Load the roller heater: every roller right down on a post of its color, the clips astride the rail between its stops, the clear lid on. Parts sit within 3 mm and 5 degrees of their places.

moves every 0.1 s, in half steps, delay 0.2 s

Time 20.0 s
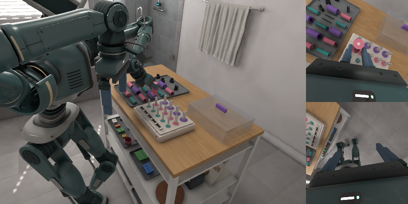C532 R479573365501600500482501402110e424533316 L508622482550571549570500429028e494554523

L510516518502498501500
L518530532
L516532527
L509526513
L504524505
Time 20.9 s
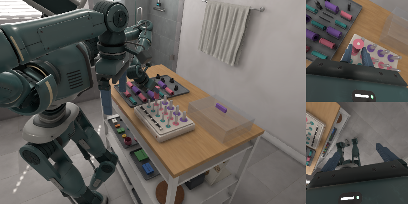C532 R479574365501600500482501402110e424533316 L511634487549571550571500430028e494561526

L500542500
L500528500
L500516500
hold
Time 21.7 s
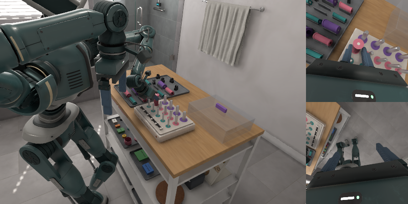C532 R479573365501600500482501402110e424533316 L511643487550571550571500430028e496566523

hold
L500498500
hold
hold
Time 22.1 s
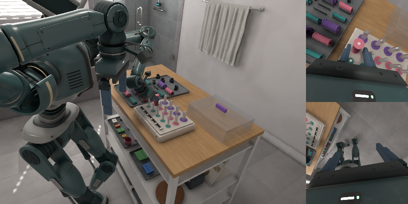C532 R479574365501600500482501402110e424533316 L511643487550571551571500430037e496567523

hold
L500486500
L500472500
L499460502499498502500e491472511
L501454503497496501500e487468520
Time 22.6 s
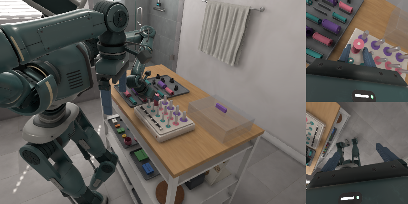C532 R479574365501600500482501402110e424533316 L511642487550571550571500429037e496566523

L503458507490492501500e479474534
L505468510480488502500e469482549
L507476516472484504500
L508484521469482504500
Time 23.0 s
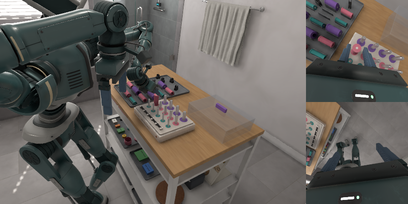C532 R479574365501600500482501402110e424533316 L511633487548573549573498432037e493561528

L511492528468480506500
L515496533466478505500
L516502538466480505500
L517508544467480503500
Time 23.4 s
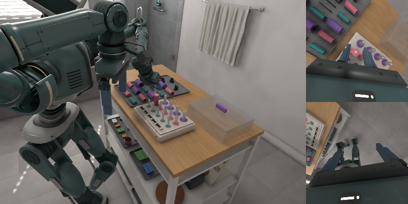C532 R479574365501600500482501402110e424533316 L513629492539584537582487444037e482560542

L520510551467480503500
L523514554466480505500
L523516557466480505500
L523520557469480504500
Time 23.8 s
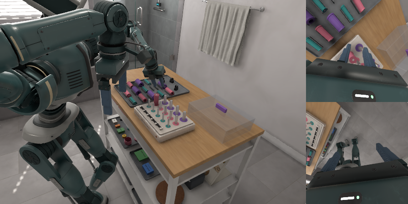C532 R479574365501600501482501402110e424533316 L517630501532592520590477462037e467566557

L523522557467480503500
L523522557466480505500
L523524557466480505500
L524526555466480505500
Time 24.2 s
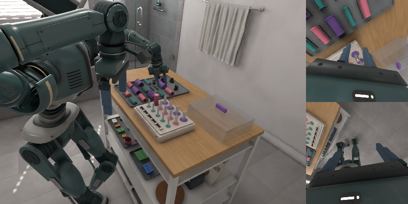C532 R479574365501600501482501402110e424533316 L522634513528596501595473483037e453572564

L523524554468480506500
L521526556468478506500
L521526553467480503500
L520526551467480503500
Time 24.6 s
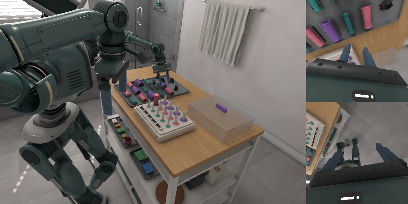C532 R479573365501600500482501402110e424533316 L528639526525595481597475504037e446575567

L519524545466480505500
L518522539466480505500
L515522533466480505500
L511520528466478505500
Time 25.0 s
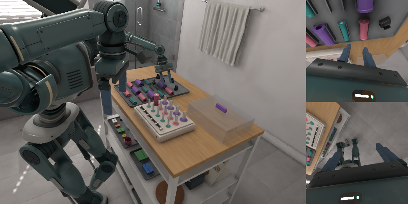C532 R479573365501600500482501402110e424533316 L532645537527588461595482525037e446576567

L508518521469478504500
L507514516470482502500
L505512510477486502500
L505508508485490502500
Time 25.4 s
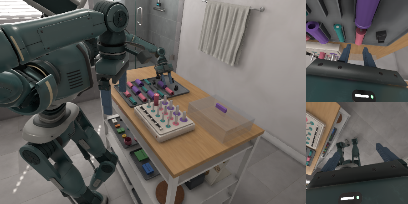C532 R479573365501600500482501402110e424533316 L535649544532578446590493542037e449577566

L503504502
hold
L498500499500500500500
hold
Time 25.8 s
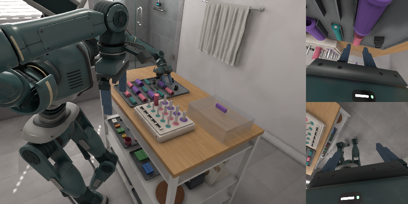C532 R479573365501600500482501402110e424533316 L536651546535571439587500549037e451578565

L500500500
hold
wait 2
L501514498
L501528498498500499496
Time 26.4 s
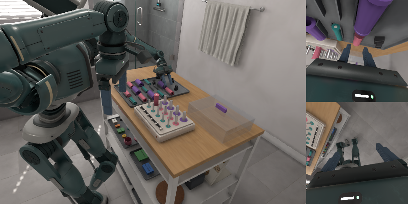C532 R479574365501600500482501402110e424533316 L536651545535571439587500549037e451578565

L501532498
L501528498
L500520500e505514496
L500514500
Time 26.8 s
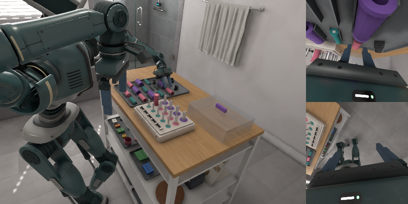C532 R479574365501600500482501402110e424533316 L536656545535570438587500549033e454579564

hold
hold
hold
L501502498500500500467
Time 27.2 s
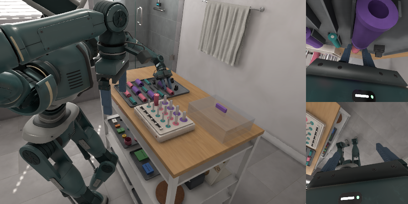C532 R479573365501600500482501402110e424533316 L536659545536570438587500550033e455581563

hold
hold
hold
hold
hold
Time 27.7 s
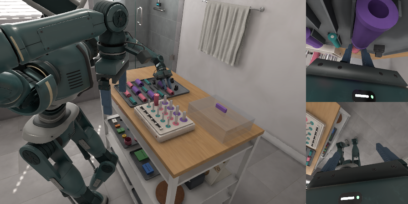C532 R479573365501600500482501402110e424533316 L536659545536570438587499550028e455581563

L500492500
L500478500
L501460498502500501500
L502450497504502500500
L504446490513506499500
L503450483522512499500
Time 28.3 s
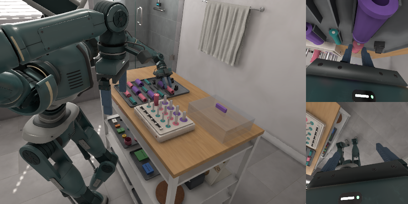C532 R479573365501600500482501402110e424533316 L536653545535571439587499549028e451579565

L506456475531516500500
L509460468535516501500
L510462457536516499500
L511464448536518499500
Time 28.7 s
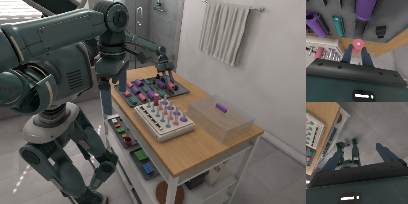C532 R479573365501600500482500402110e424533316 L537643541531579447591493542028e449577566

L509468440535518501500
L507470433535518501500
L503472424536518499500
L499474419536516499500
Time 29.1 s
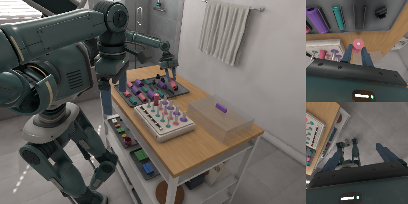C532 R479573365501600500482500402110e424533316 L539636530525591466595483527028e452575565

L493476418536516499500e553476472
L487476419535518501500
L481478417535518501500
L476482419535518501500
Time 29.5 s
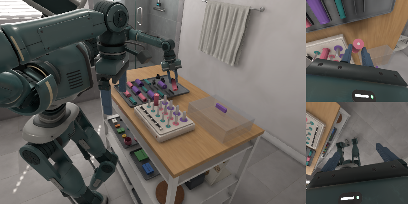C532 R479573365501600500482500402110e424533316 L538630513523597489597478509028e463571560

L470484420535518501500
L464486423535518501500e565466434
L460488428535516501500
L458488431536516499500
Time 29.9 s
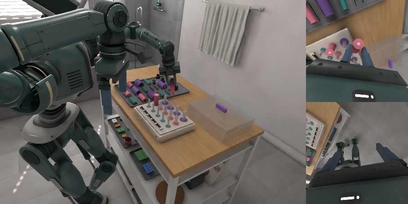C532 R479573365501600500482500402110e424533317 L533626495522597512597479490028e477566549

L458492438535518501500
L460496447535518501500
L464498456533518500500
L467498463533518500500e533482417
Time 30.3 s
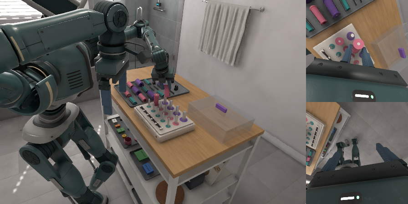C532 R479573365501600500482500402110e424533317 L524624481525590535595484472028e490560532

L471498470535516501500e526468410
L477500476533516500500e516458411
L486500484525512502500e507466429
L491500492516508501500e502478452
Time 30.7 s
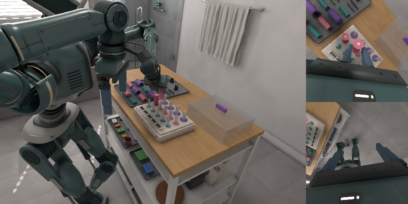C532 R479573365501600500482500402110e424533317 L517624472531579553590493457028e497555514

L497500498509504501500
hold
hold
hold
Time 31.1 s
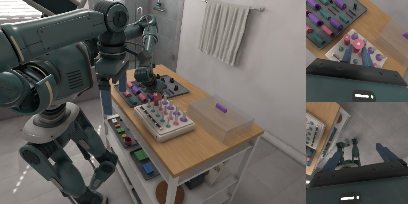C532 R479574365501600500482500402110e424533316 L514624470535571561587500450028e498550503

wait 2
L508510517
L516520534498500499500
L514524530
L508522514
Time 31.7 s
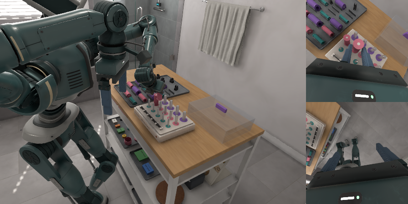C532 R479574365501600500482501402110e424533316 L515624471535571562587500450028e498551504

L502524504
L502528501
L500538500
L500546500499500502500
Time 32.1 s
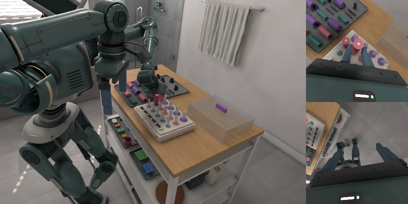C532 R479574365501600500482501402110e424533316 L517630475535571561587500450028e498554507

L500548500e508524484
L500542500
L498528499
L498516499
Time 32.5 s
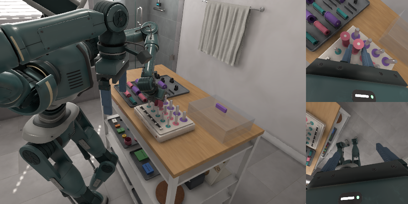C532 R479574365501600500482501402110e424533316 L517640476535571561587500450028e501560504

hold
hold
hold
L500504500500500500510
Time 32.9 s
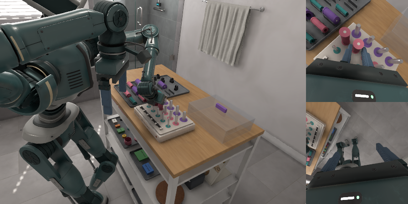C532 R479573365501600500482501402110e424533316 L517643475535571561587500450028e501561504

L500504500500500500509
hold
L500498500
hold
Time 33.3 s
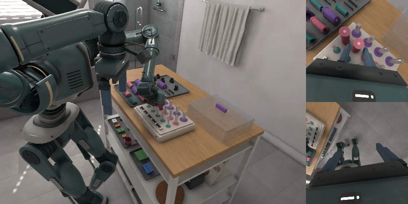C532 R479574365501600500482501402110e424533316 L517643475535571561587500450037e501561504

hold
hold
L500486500
L500472500
L499460502497498501500
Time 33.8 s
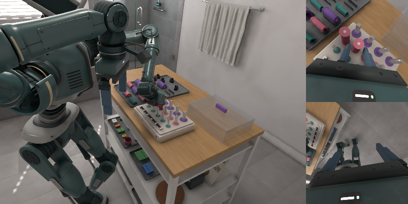C532 R479573365501600500482501402110e424533316 L517643475535571561587500450037e501561504

L498454503494498501500
L495458511488494500500
L492468521479488499509
L488478535471484501500
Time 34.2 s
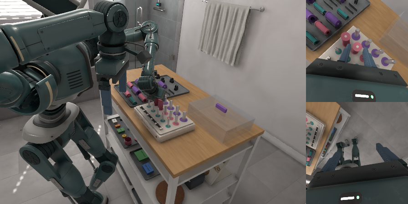C532 R479574365501600500482501402110e424533316 L517635476534572560587499451037e499557507

L485486547467484500500
L480492558464482501500e438500617
L476498568464482501500
L471504576464482501500e401542631
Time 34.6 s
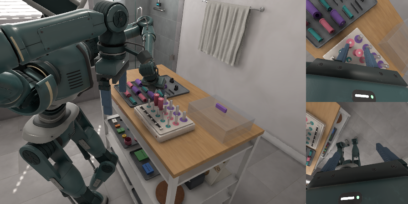C532 R479574365501600501482501402110e424533316 L515630483529583548592490461046e492554525

L468508584465482499500e379564629
L465512589467482500500
L464516591467482500500
L467520590467482500500
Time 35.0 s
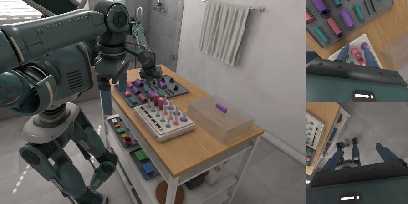C532 R479574365501600501482501402110e424533316 L508630501524594524596481480046e463566559

L467522590464482501500
L467522590464482501500
L466524592466482502500
L465526589466482502500
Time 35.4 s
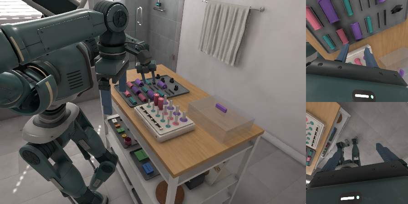C532 R479573365501600501482501402110e424533316 L502634518522597504598478496046e436580568

L466526587467482500500e400550475
L466526587467482500500e421546472
L468528589464482501500e440536474
L469526587466482502500e462526481
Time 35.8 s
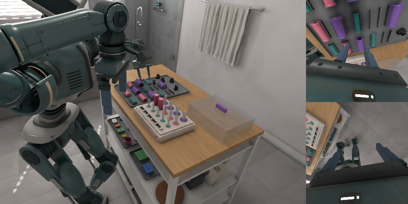C532 R479573365501600501482501402110e424533316 L495639538523596482597480515046e410592566

L471524581467482500500e481524486
L474524571465482499500e490520489
L476522561464482501500e501518494
L481520549466482502500e511518497
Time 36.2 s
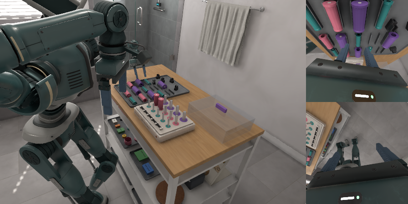C532 R479574365501600500482501402110e424533316 L488644556527588460594486532046e400599561

L487518536468484501500
L491514525477488500500
L495510516486492500500
hold
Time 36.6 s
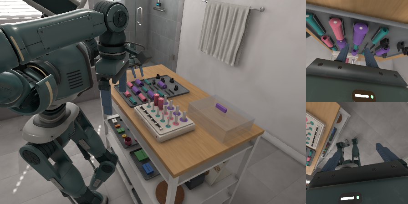C532 R479574365501600500482501402110e424533316 L484648567533575442589497546046e402603560

L499502502
hold
L500500500500500500500
hold
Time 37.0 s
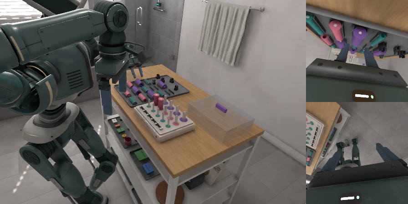C532 R479573365501600500482501402110e424533316 L483650570535571439587500550046e403604560

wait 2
L499516502
L498530503500500500495
L499534502498500499500
L500530500
